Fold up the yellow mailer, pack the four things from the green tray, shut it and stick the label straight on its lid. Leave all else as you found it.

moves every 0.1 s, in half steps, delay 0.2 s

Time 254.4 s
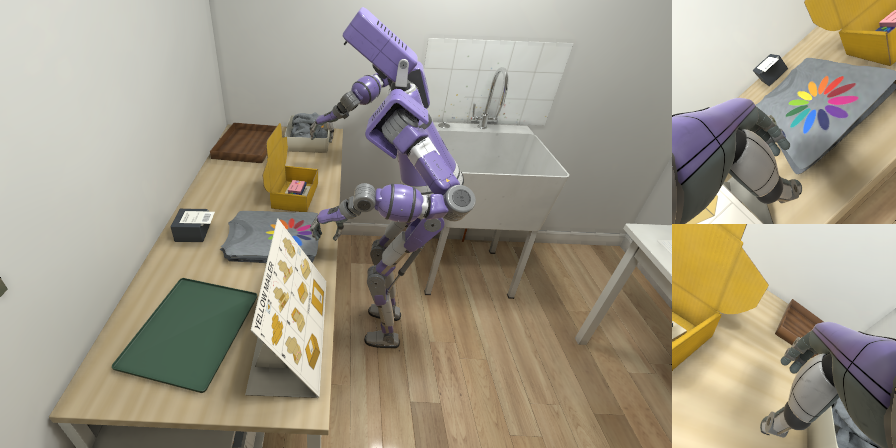C537 R488709698489599501402489517082t515499625i521597626m504595626r487591623e573643741 L496719525492600502596509474041t515481624i521425625m504425625r488425622e597676513

Rr500508499
Ri500501500
hold
hold
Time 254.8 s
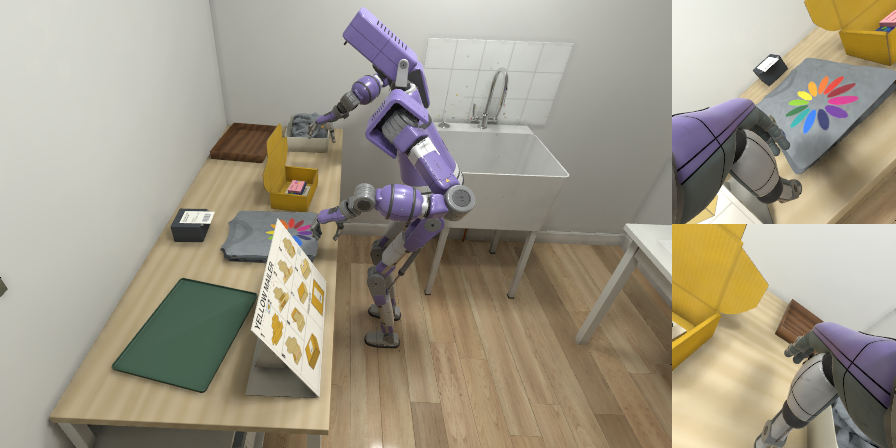C537 R488709698489599501402489517096t515488623i521606624m504606625r487607622e573643741 L496719525492600502596509474041t515481624i521425625m504425625r488425622e597676513

hold
Re504506499
hold
Re506512499
hold
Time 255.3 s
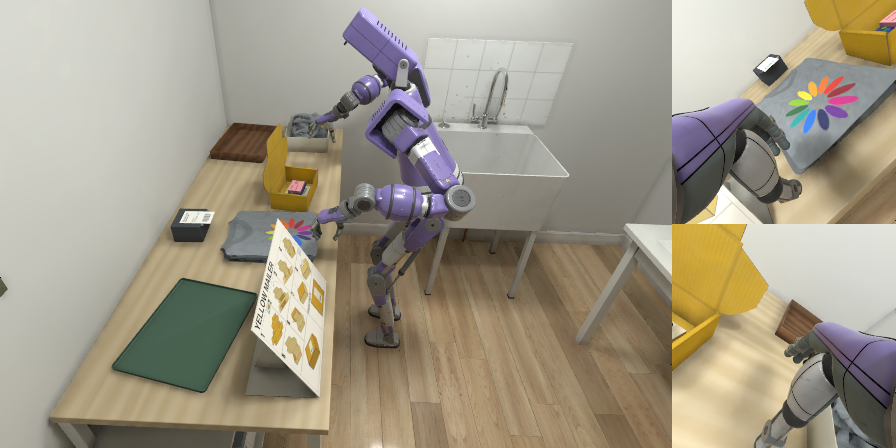C537 R489709698490599501402490517096t515488623i521606624m504606625r487607622e574644741 L496719525492600502596509474041t515481624i521425625m504425625r488425622e597676513

Re506514499
hold
Re506512499
Re506516497
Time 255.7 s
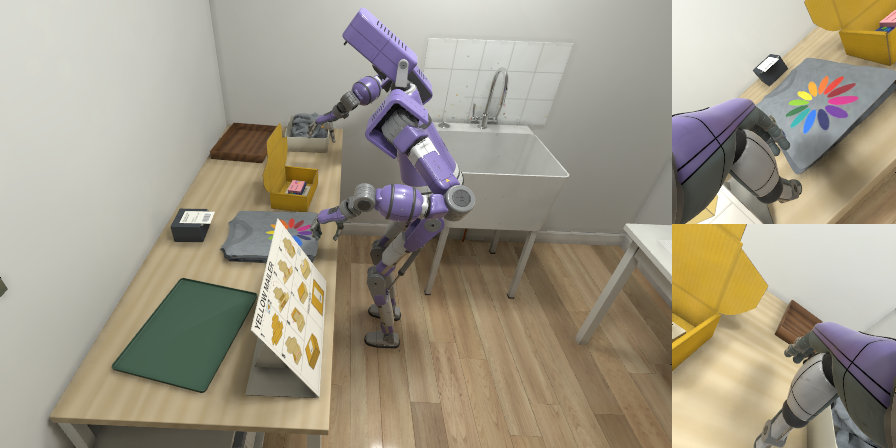C537 R489709698490599501402490517096t515488623i521606624m504606625r487607622e575647741 L496719525492600502596509474041t515481624i521425625m504425625r488425622e597677513

hold
Re508520497
Re510524496
Re511530494
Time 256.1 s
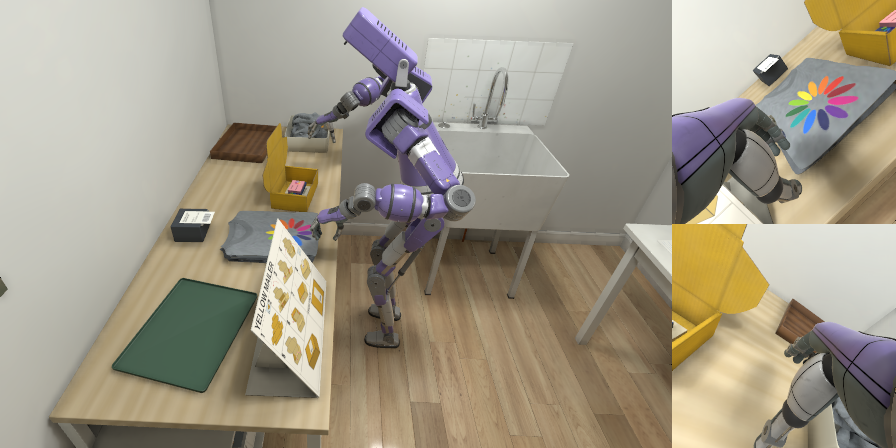C537 R488709698489599501402489517096t515488623i521606624m504606625r487607622e576650740 L496719525492600502596509474041t515481624i521425625m504425625r488425622e597676513

Re511534492
Re512542490
Re514552485
Re517564479
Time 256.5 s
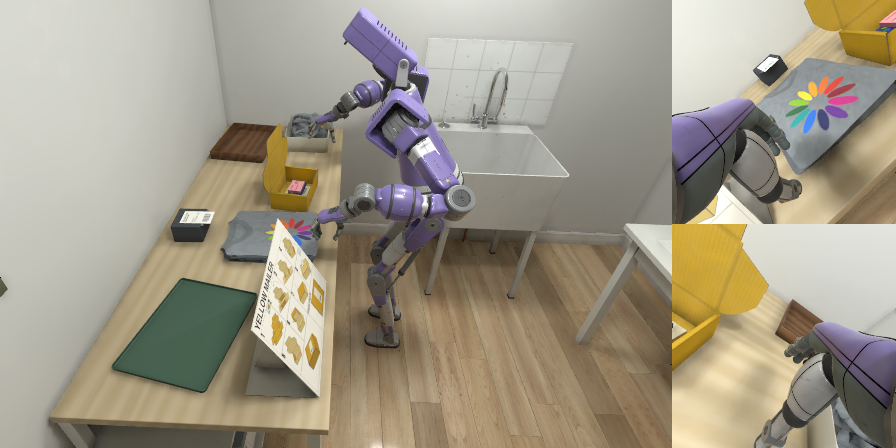C537 R488709698490599501402489517096t515488623i521606624m504606625r487607622e578657739 L496719525492600502596509474041t515481624i521425625m504425625r488425622e597676513

Re517576471
R500500500e516584463
Re512588453
Re509588446
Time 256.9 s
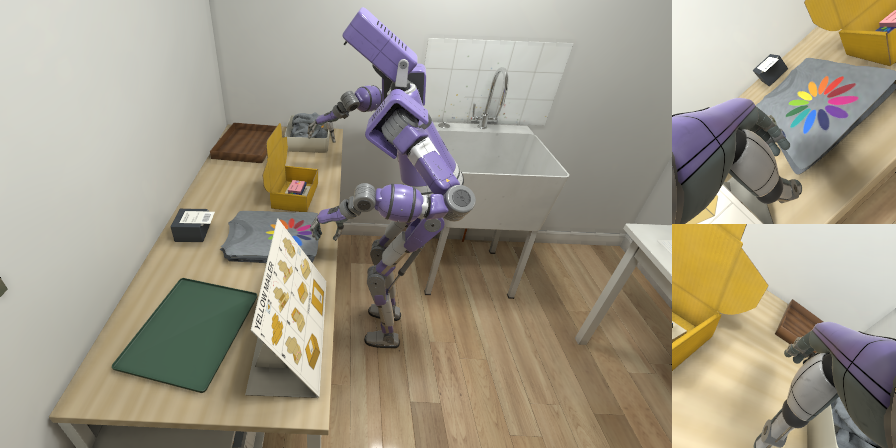C537 R488709698490599501402489517096t515488623i521606624m504606625r487607622e582671733 L496719525492600502596509474041t515481624i521425625m504425625r488425622e597676513

Re503562459
hold
hold
hold
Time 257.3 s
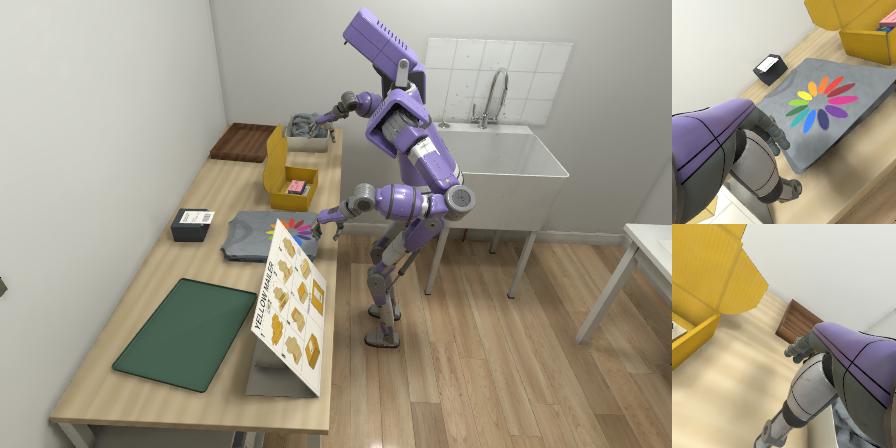C537 R488709698490599501402490517096t515488623i521606624m504606625r487607622e583684725 L496719525492600502596509474041t515481624i521425625m504425625r488425622e597676513

hold
R477478474501490506500t500505501i500495501m500495500r500495500 L484496533500514502500i500501500m500501500r500501500
R456454449502482510500t500511501i500489501m500489500r500489500 L467492569501530504500i500499500m500499500
R444442435500478512500t500512501i500488501m500488500r500489500 L458490585501538504500t501495500i500502500m500501500
R442442435500476510500t500513500i500488500m500488500r500489500 L458490585501538504500t500499500i500501500r500501500
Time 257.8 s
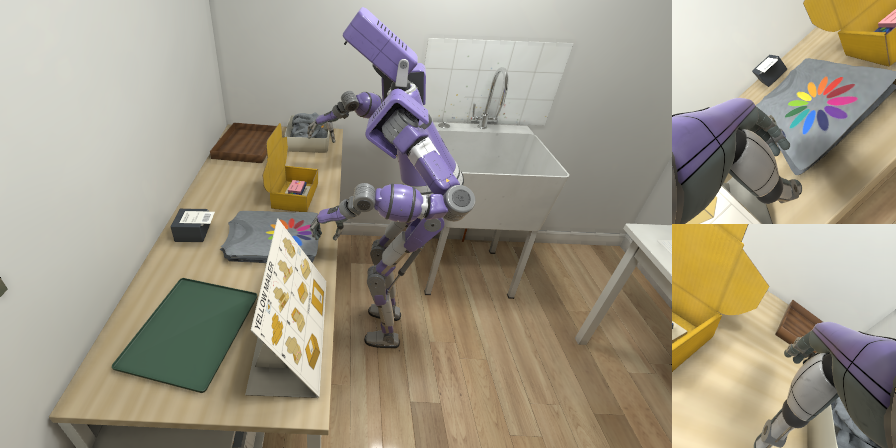C537 R486706695487599501402487513096t515491624i521602625m504603625r487604622e577685725 L494719530491600503594510468040t515481624i521426625m504426625r488425622e592677511

R446442436500476512500t500512500i500489500m500488500r500489500 L462490582501538504500t500495500i500503500
R448438436500478512500t500513500i500489500m500488500r500489500 L460488584501538506500t500501500i500501500m500501500
R450438436500486510500t500513500i500489500m500488500r500489500 L460490584501538506500
R452436435499492506500t500512500i500489500m500488500r500488500 L458490587503538506500m500501500r500501500
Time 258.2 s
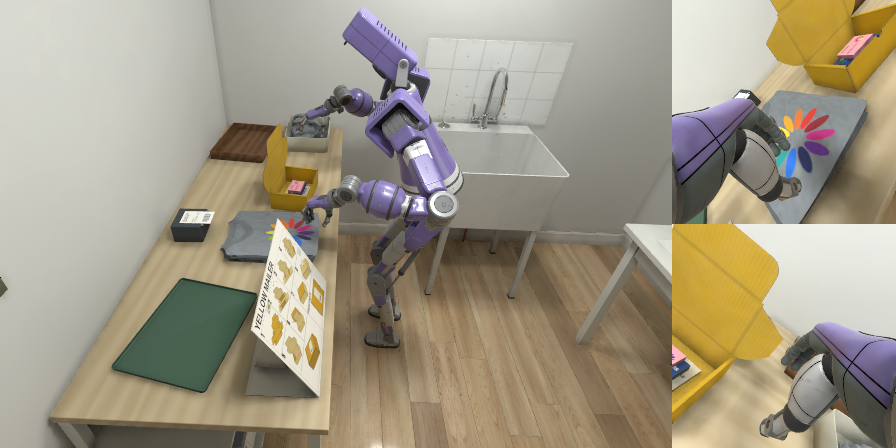C537 R474694681479598499402479497065t515507624i521586626m504587625r487588622e559687722 L486717547489599505582512443035t515477624i521428625m504426625r488426622e576677503

R454436435499500504500t500505500i500493500m500493500r500492500 L458490585503538504500
R456434435498504502500t500504500m500498500r500493500 L460488584503536504500m500499500e390484487
R458432434500506502500t500499500i500498500m500498500r500498500 L460488582501536506500t500496500i500502500m500501500e391494501
R458434434500506502500t500503500i500497500m500497500r500497500 L460490582501538506500t500499500i500501500e400514518
